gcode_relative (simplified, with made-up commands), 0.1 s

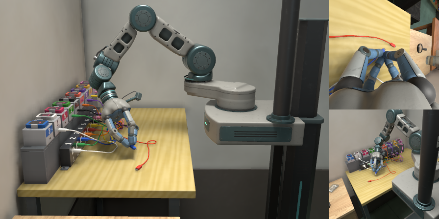R 440 170 60, -44 50 -74, 63 76 14, 8, tips 0 -17 158, 9 0 157, 0 10 158, -10 0 157. Base. Camera 267 1257 479, 4 -96 -27, -100 -5 0

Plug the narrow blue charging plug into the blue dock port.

G91 G1 X0.0 Y-0.2 Z0.7 A0.0 B0.0 C0.0 S0.0
